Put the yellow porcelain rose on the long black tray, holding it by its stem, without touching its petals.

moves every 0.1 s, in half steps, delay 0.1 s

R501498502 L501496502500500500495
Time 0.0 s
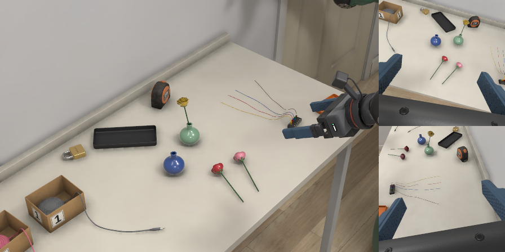C539 R565719684440548436423488563110e647781793 L556712511430552549559504580110e679772464

L498500510498500500500
L488506524497500497488
L473510543497502497500
L458514560495502495490
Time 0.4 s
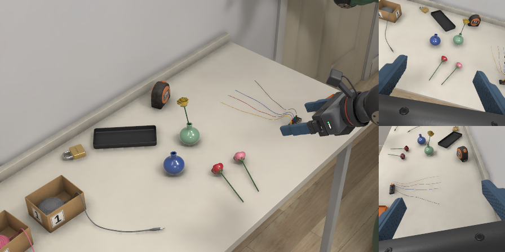C539 R565719684440548436423488563110e647781793 L553713514431554548560504580096e678771464

R503498503 L451516572492502492500e430490524
L447514577491502494490e419496533
L446514581493502494500e415498540
L444514583493502494490e412498548
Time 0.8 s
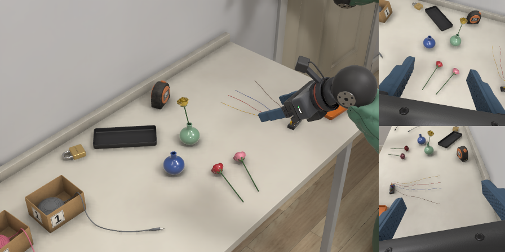C539 R565719684440548436423488563110e647781793 L541717530435560546561506579076e665769468

L445510579493502494500e415498551
R502496500 L447512579493502494489e416498555
L446512581493502494500e417498557
L447514579493502494489e421498560
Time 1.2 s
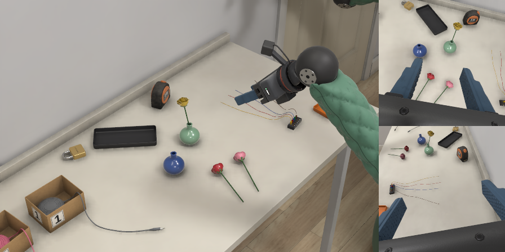C539 R565719684440548436423488563110e647781793 L528721548439566544563506577055e647768478

L446516581493502494500
L445518579493502494490
L446524575493502494500
R504498501 L448532574493502494500
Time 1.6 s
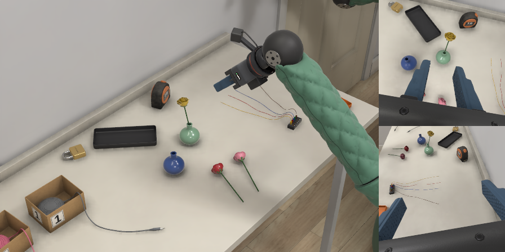C539 R565719684440548436423488563110e647781793 L516726566444571542565507576034e631767491

L452544566493502494500
L458554553493502494500e461514556
L468554537493500494500
L482544520495500495500
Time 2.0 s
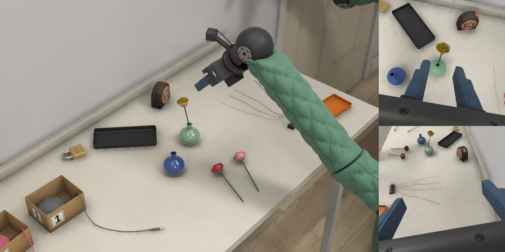C539 R565719684440548436423488563110e647781793 L505737579449577539567507574034e621767502

L494524507
hold
hold
hold
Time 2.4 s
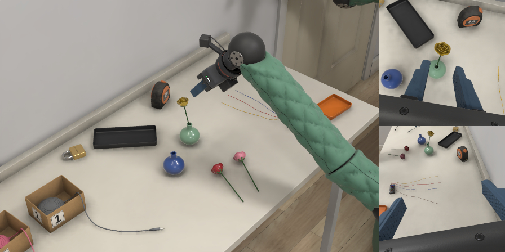C539 R565719684440548436423488563110e647781793 L503742581450578537567507574034e620769505

hold
L502498500
R502496500
R502496500 L504494499
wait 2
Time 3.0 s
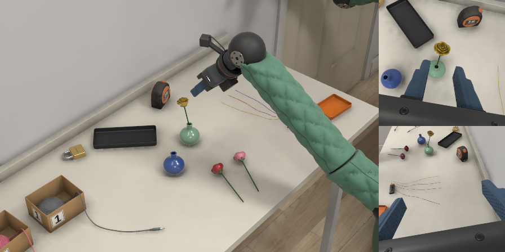C539 R565719684440548436423488563110e647781793 L503742581450578537567508574034e620769505

hold
L498516500
L496538501500500500496
L488558505
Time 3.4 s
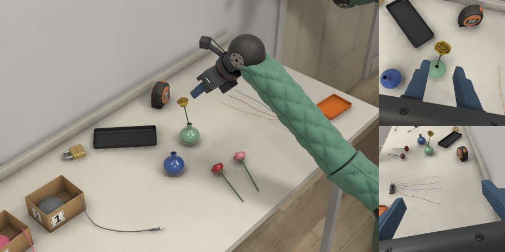C539 R565719685440548436423488563110e647781793 L503745581450578537567507574034e620769505

L482572508
L478568513501500502496e504536524
L480556515e499530529
L480540514500500502496e494518525
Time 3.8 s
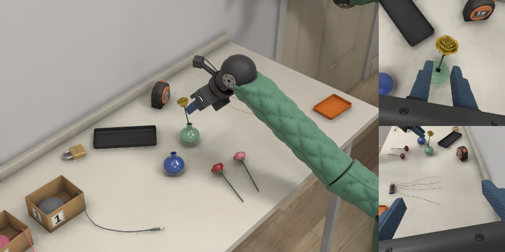C539 R565719684440548436423488563110e647781793 L498760583450578538567507574026e623776507

L484528515e490512524
L489522512500500500496
L492512506
L496504501
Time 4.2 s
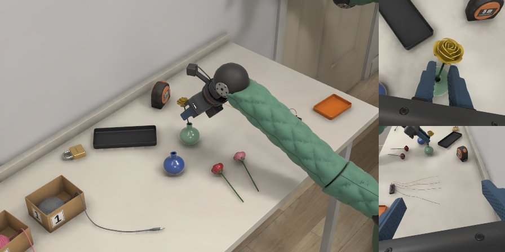C539 R565719685440548436423488563110e647781793 L495767586449578538567508574018e622779510

hold
hold
L502496499500500500496
hold
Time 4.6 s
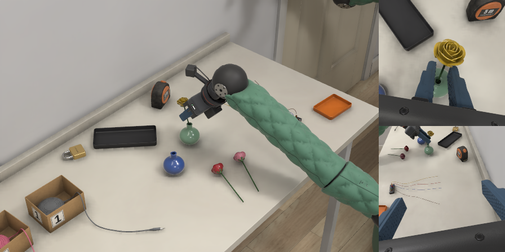C539 R565719685440548436423488563110e647781793 L494767586449578538567508574014e622779511

L502496500500500500496
hold
L502498499500500500497
hold
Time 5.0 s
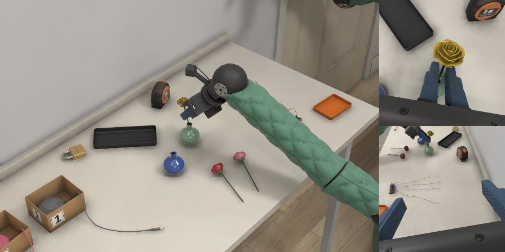C539 R565719685440548436423488563110e647781793 L494767587449578538567508574005e622779511

L502496499500500500497
hold
hold
hold
L500484502505500505500
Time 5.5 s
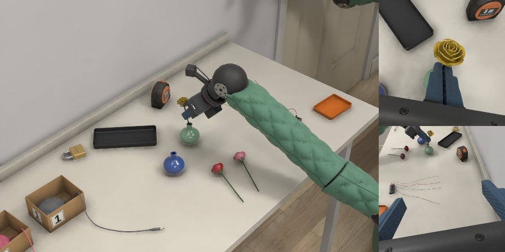C539 R565719685440548436423488563110e647781793 L494767586450578538567508574001e622779511

L499470504510500509506
L499460504512500509500
L499454504512500509500
L499446504512500509500
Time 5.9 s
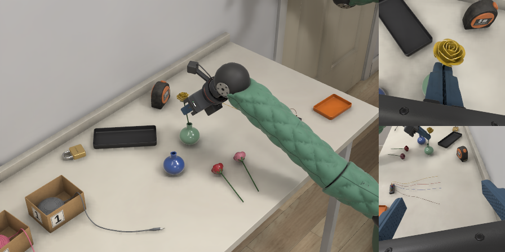C539 R565719685440548436423488563110e647781793 L494762587446573542566507574002e622779511

L497442503511502507500
L497442503502506507500
L497450505493512504500e473474516
L493464502484522504500
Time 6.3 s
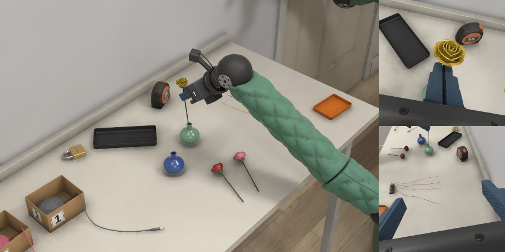C539 R565719685440548436423488563110e647781793 L493751588443567547568506573002e620777511

L489478501480528507500
L490486499480528507500
L488488499478530507500
L486490499478530507500
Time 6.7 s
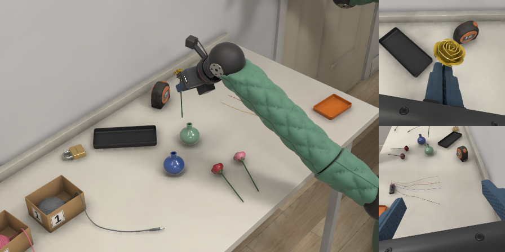C539 R565719685440548436423488563110e647781793 L490746589449571548580518558002e615769512

L484494500478530507500
L482498499478528507500
L480498499478528507500
L480500497478530507500
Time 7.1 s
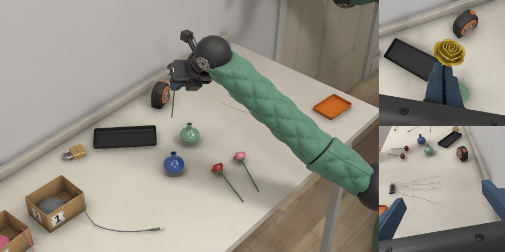C539 R565719685440548436423488563110e647781793 L486745589456577546589531534002e610761513

L480502497478530507500
L480504497478530507500
L478506498478530507500
L478508498480528507500e475480535
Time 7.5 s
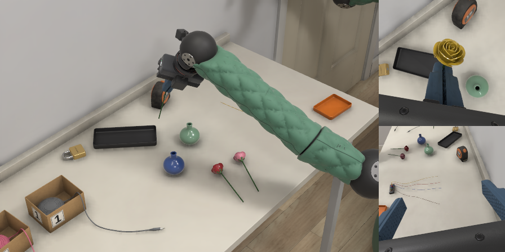C539 R565719685440548436423488563110e647781793 L481746588463583542592539506002e606754516

L478510498477528509500
L478512497478528507500
L478512497478528507500
L478514497480528507500
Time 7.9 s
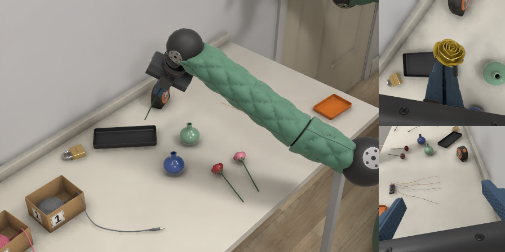C539 R565719685440548436423488563110e647781793 L475749588467587535588542479002e601748521

L478518497478530507500
L478518497477530509500
L478518497478528507500
L478520497478528507500
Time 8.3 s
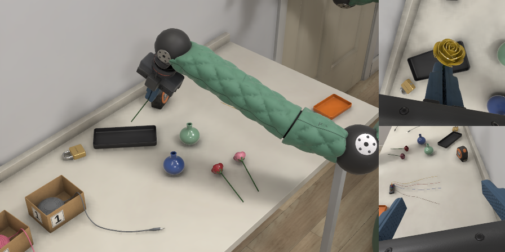C539 R565719685440548436423488563110e647781793 L470754588469591528578541452002e598743526

L480520497480528507500
L483522496480528507500
L483522496477530509500
L483524496477530509500
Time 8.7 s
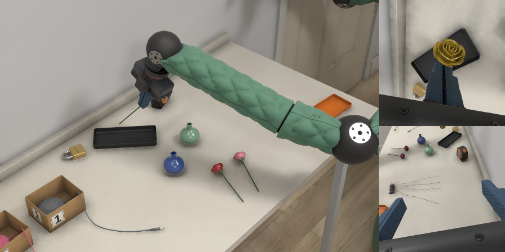C539 R565719685440548436423488563110e647781793 L465759587470593519563535430002e595739530

L483526496478530507500
L484526496478530507500
L486524497478528507500
L487524495480528507500
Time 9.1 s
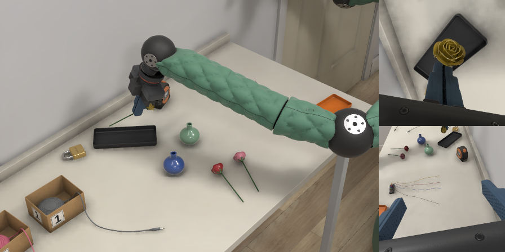C539 R565719685440548436423488563110e647781793 L460766587468594510542523413002e593737533

L488524497480530507500e490506532
L491524496478528507500e490508531
L490524498478528507500
L493516496484522506500
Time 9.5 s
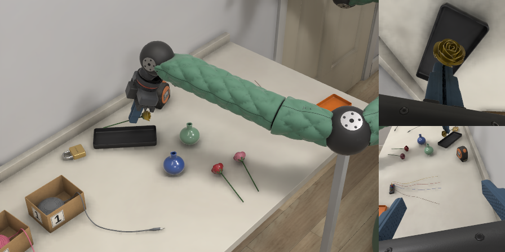C539 R565719685440548436423488563110e647781793 L457772586465594501521509403002e593738536

L497510497488516505500
L499504496493510502500
L503500497
hold
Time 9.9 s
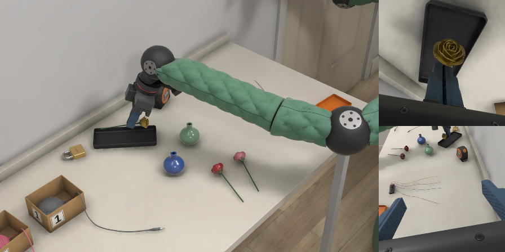C539 R565719685440548436423488563110e647781793 L456775586461592497507500400002e593738536

hold
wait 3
L503494497
hold
hold
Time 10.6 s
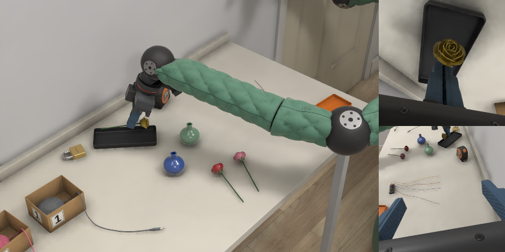C539 R565719685440548436423488563110e647781793 L456775586461592497507500400002e593738536

L502498499
hold
L502504499
L502516499
L500524498
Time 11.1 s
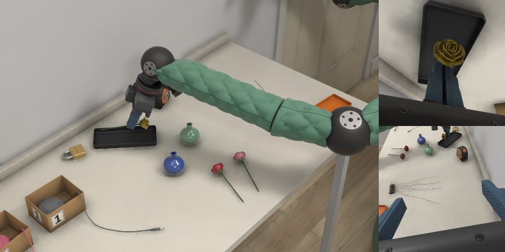C539 R565719685440548436423488563110e647781793 L456777586462592497507500400002e593738536

L500524500
L502520500500500502500
L502516499
L503512497
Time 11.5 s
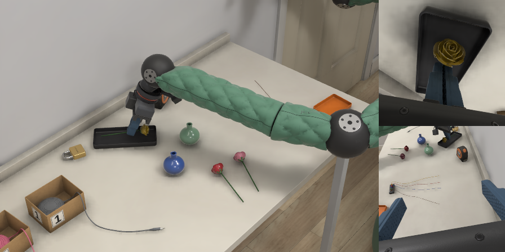C539 R565719685440548436423488563110e647781793 L456782586461592497507500400002e593741536

L502510499
L502506499
hold
hold
